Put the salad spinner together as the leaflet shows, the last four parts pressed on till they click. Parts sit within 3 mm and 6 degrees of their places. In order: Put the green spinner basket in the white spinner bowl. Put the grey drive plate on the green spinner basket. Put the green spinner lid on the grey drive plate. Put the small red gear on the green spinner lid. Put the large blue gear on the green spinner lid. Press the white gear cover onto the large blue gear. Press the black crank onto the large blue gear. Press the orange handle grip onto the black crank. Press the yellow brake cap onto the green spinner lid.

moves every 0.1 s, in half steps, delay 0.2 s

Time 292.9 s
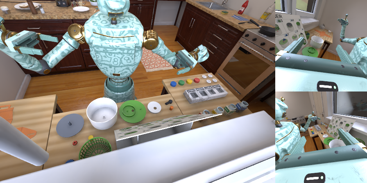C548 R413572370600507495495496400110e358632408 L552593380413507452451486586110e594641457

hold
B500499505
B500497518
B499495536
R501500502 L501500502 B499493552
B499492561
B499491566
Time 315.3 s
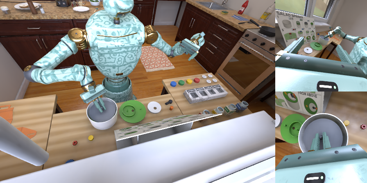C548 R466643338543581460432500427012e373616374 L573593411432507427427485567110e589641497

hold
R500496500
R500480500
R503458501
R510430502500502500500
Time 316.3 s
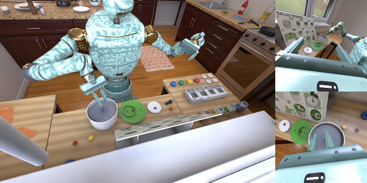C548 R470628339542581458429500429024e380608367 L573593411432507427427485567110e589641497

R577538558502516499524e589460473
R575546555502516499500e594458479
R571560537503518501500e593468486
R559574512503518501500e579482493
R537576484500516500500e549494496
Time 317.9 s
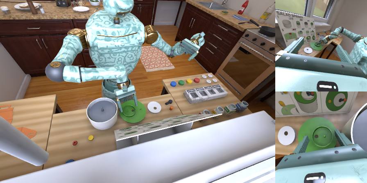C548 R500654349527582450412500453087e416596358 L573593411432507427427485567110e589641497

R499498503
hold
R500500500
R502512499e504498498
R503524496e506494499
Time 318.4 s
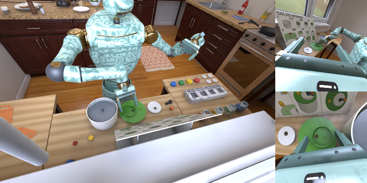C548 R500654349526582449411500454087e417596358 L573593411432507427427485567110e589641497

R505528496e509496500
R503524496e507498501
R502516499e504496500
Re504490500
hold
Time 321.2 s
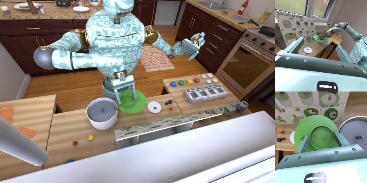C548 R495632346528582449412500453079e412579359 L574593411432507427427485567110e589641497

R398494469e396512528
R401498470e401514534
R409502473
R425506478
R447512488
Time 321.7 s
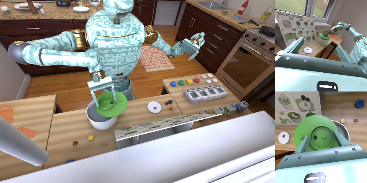C548 R469629338528582450412501453079e384579366 L573593411432507427427485567110e589641497

R469516495499500503500
R487510500
hold
hold
R500498500
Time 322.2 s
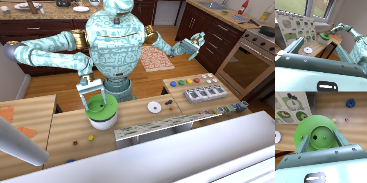C548 R459632336527582449412500453079e372583372 L573593411432507427427485567110e590641497

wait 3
R500504500499500498500
R499508498498498496500
R497514499
R497516499
R500518500
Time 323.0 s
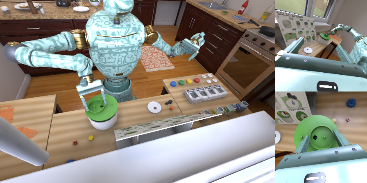C548 R459633335529581449412501452079e372584372 L573593411432507427427485567110e590641497

R500518500
R500516500
R498512501
R501508502
hold
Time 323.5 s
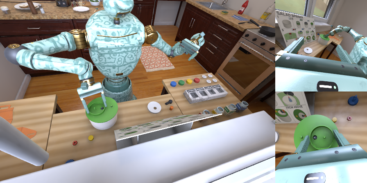C548 R459638335529581449412501452080e371586372 L573593411432507427427485567110e590641497

hold
R501498502
R501488502
R500480500
R498480501
R498488501
R500494500
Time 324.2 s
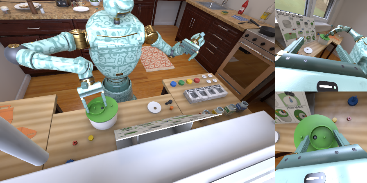C548 R459636335529581449412501452079e372586372 L573593411432507427427485567110e590641497

hold
hold
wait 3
R499498503503500501500
R500500504504500503500
R501502502504500503500
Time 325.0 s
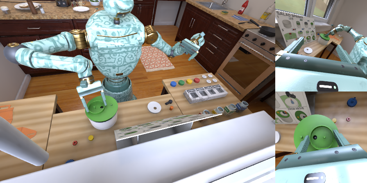C548 R459635335529581449412501452079e372585372 L573593411432507427427485567110e590641497

R500508500
R498512501
R499514503
R501512502
R501512502
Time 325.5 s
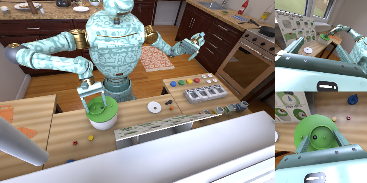C548 R459637335527583451412500452079e372585371 L573593411432507427427485567110e590641497

hold
hold
hold
R501500502500500500510
hold
hold
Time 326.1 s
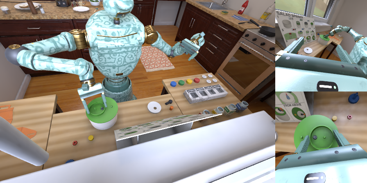C548 R459639335527583451412500452079e372586371 L573593411432507427427485567110e590641497

hold
R498490501500498500500
R498472501502496504500
R491460491503488510500e496472506
R478462473506480517500e497468508
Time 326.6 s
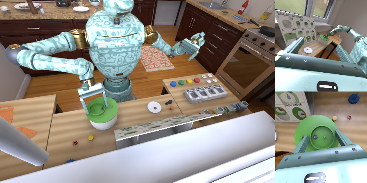C548 R459638335527583451413500451089e372586371 L573593411432507427427485567110e590641497

R464474453509474522500
R455484439510472524500
R451490430509470522500
R447494428510470522500
R448498430510470522460
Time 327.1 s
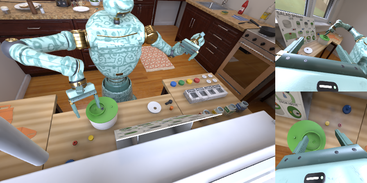C548 R451631324521590462425490434089e372580372 L573593411432507427427485567110e589641497

R451500430510468520460
R454508438511468519460
R460520446511468519481
R468534458510468517500
R474548468512468516500
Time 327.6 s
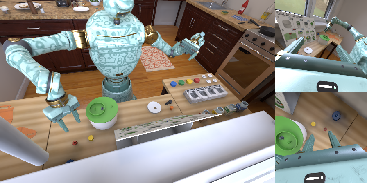C548 R438632306514597478449487415038e377578370 L573593411432507427427485567110e589641497

R481562480512466516500
R489574490513466514500
R492580497512470512500
R496574502511474510500
R499560503511478508500
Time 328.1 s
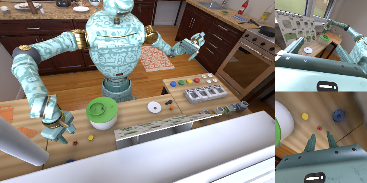C548 R433648300505600493479494402037e387582364 L573593411432507427427485567110e590641497

R499542503507484505500
R499522503504492503500
hold
hold
R500500500
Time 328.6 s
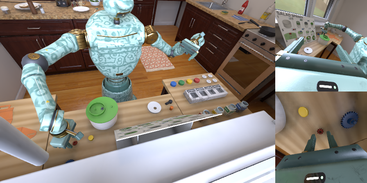C548 R432660301500600500493500400037e394589361 L573593411432507427427485567110e590641497

hold
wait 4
R499508503
R500516504
R500520504
R499516503500500500494
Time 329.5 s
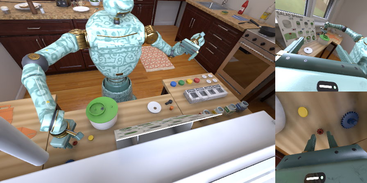C548 R432660301500600500493500400037e394589361 L573593411432507427427485567110e590641497

R498510501
R500504500
hold
hold
R499498503500500500469
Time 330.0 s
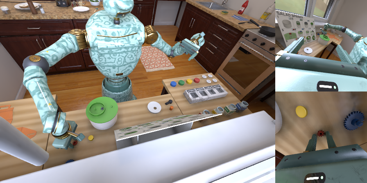C548 R432664301500600500493500400031e394591361 L573593411432507427427485567110e590641497

hold
hold
hold
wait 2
R503480505498496501500
R509456514498494501500
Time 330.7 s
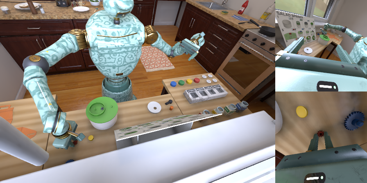C548 R432664301500600500493500400021e394591361 L573593411432507427427485567110e590641497

R516428523500490500500
R521410530500486500500
R526400536500482500500
R531402545502482499500
R542416560502480499500
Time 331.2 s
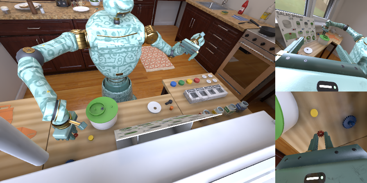C548 R436648306500600499502499400021e391583362 L573593411432507427427485567110e590641497

R554436574500480500500
R561464584501480502500
R565486589503482501500e508478503
R560502582502484499500
R553508572502486499500
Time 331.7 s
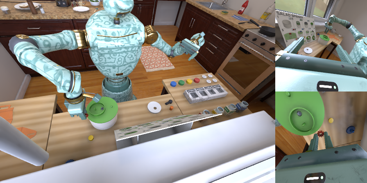C548 R449632324500600499520499402021e389572366 L573593411432507427427485567110e590641497

R538512551502488499500
R524514531500492500500
R510510515
R503502505
hold
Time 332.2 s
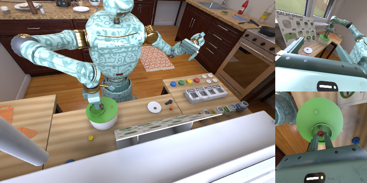C548 R460634337500600499530500404021e393571365 L573593411432507427427485567110e589641497

hold
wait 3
R510504502
R518508505
R515512504
R505512502
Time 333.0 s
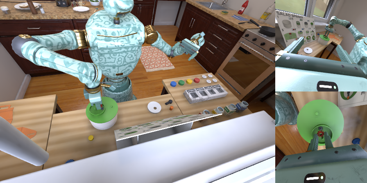C548 R461635338500600500529500404021e393571365 L573593411432507427427485567110e589641497

R498514501
R498514501
R500514500
R500512500
R498508501
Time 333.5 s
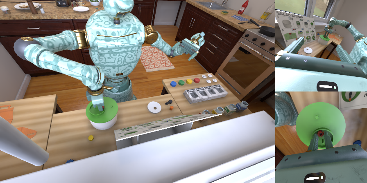C548 R462639338500600499529499404021e395573364 L573593411432507427427485567110e589641497

hold
hold
hold
R500500500500500500510
R500500500500500500504
hold
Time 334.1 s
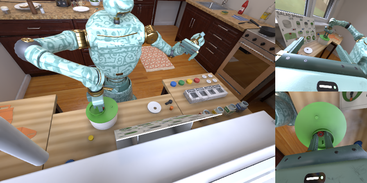C548 R462640338500600499529499404021e395574363 L573593411432507427427485567110e589641497

hold
R501488502500504500500
R501472502496508497500
R497460493493516495500
R490458478487528491500
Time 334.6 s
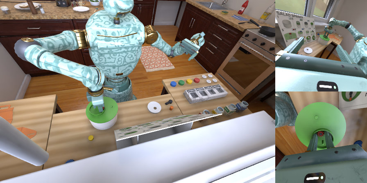C548 R463639338500600499528499404025e395574363 L573593411432507427427485567110e589641497

R482466458483536488500
R475484439481540485500
R469498426482540482500
R464508422484540481500
R464512420484540481500
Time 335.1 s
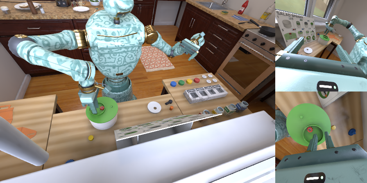C548 R458631328508598485499485401025e389572366 L573593411432507427427485567110e589641497

R465512419486538480500
R464512417485538478500
R464512415486538476500
R463512418485536474511
R464512420487536473500
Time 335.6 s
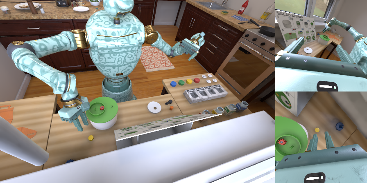C548 R449635306517593467461476411025e381580367 L573593411432507427427485567110e589641497

R464514422488536470500
R469520426488536470500
R470528434490534469500
R478536444489532468500
R484542459490530469500
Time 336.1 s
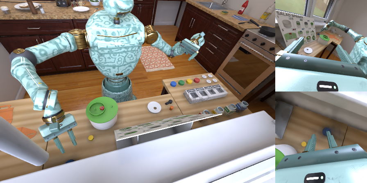C548 R440639286526583451429482432036e378589367 L573593411432507427427485567110e589641497

R491548473492526470500e493536503
R496544487493520477500
R498532496495514485500
R500518500497506490500
hold
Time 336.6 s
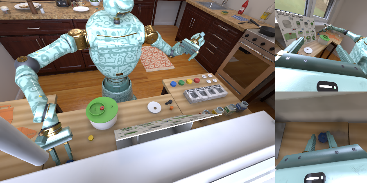C548 R437651278532572439413498452036e376599368 L573593411432507427427485567110e589641497

hold
R501500502500500500500
hold
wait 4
R501510497
R501522493
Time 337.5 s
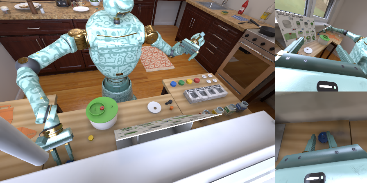C548 R437652277533571438412500453036e375601369 L573593411432507427427485567110e589641497

R501528493
R501526493
R502524495
R503518496
R501510497
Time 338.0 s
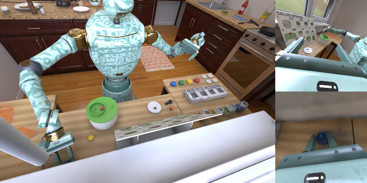C548 R437658276533571438412500453036e377603368 L573593411432507427427485567110e589641497

hold
hold
R498498501500502500490
hold
R500500500
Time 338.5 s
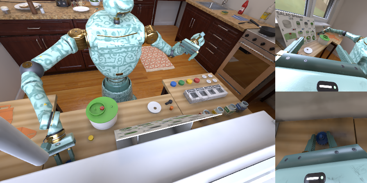C548 R437660275533571438412500453036e379605367 L573593411432507427427485567110e589641497

hold
R501500502
R499498503500500500474
hold
R500498500
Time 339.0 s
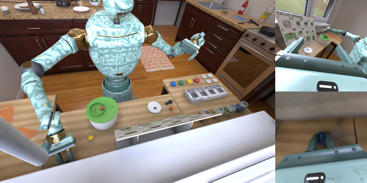C548 R437661275533571437411500454016e379605367 L573593411432507427427485567110e589641497

hold
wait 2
R500482513500498500500
R500462527500496500500
R498436541500496500500
R501418553500494500500
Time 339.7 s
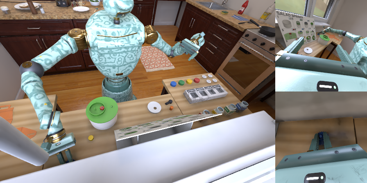C548 R438659276533571438412500453016e378604368 L573593411432507427427485567110e589641497

R504408563500492500500
R507410570500490500500
R515420582500484500500e458464533
R524434591500478500500
R535454601501472502500
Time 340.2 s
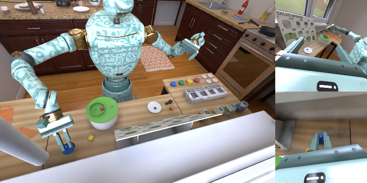C548 R438639290537570439414500448016e367596375 L573593411432507427427485567110e589641497

R544472605501468502500
R550484607500464500500
R550492609500464500500
R547498602503466501500
R542502586503470501500
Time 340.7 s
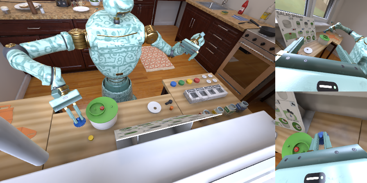C548 R448628315550570449430499429016e359592382 L573593411432507427427485567110e589641497

R530506561502478499500
R517510536500486500500
R509506518
hold
hold
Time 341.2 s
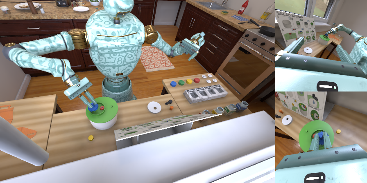C548 R457628334560571462447500415016e357592384 L573593411432507427427485567110e589641497

hold
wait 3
R501504502500498500500
R504508503
R502514504
R501518502
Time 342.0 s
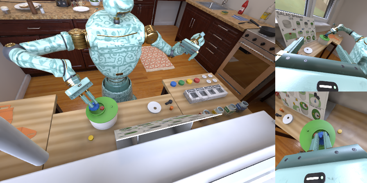C548 R457629335560571463448500414016e357593383 L573593411432507427427485567110e589641497

R500520500
R500522500
R500520500
R498514501e498498501
hold
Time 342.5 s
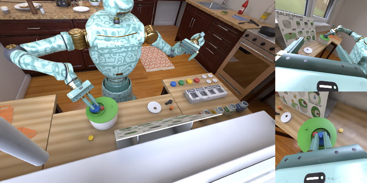C548 R458634335560571463448500414016e357594383 L573593411432507427427485567110e589641497

R500500500
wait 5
R500502500
hold
hold
R500502500500500500510
R500502500500500500509
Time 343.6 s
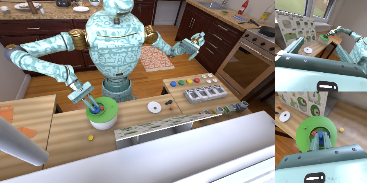C548 R458636335561571463449500414016e357594383 L573593411432507427427485567110e590641497

hold
hold
R501486502
R504468503
R519450507500496500500
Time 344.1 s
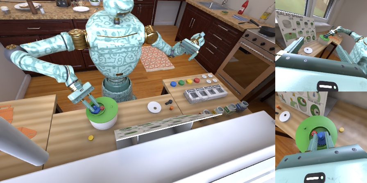C548 R458636335561571464449500414025e357594383 L573593411432507427427485567110e590641497

R541440511500490500500
R569458520500482500500
R594494528500476500500
R604526532500470500540e571502444
R605540534500468500540e579506447
